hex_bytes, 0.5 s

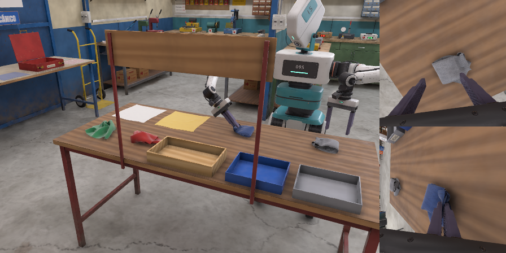R 274 686 1623, 62 71 -35, -62 71 35, 5. L 750 606 1392, 0 100 -1, -70 1 71, 90. Base. Camera 1523, 0 39 92, 100 0 0

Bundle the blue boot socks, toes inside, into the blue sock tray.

7BF802807805881894FF08008008008008008004C8800800800
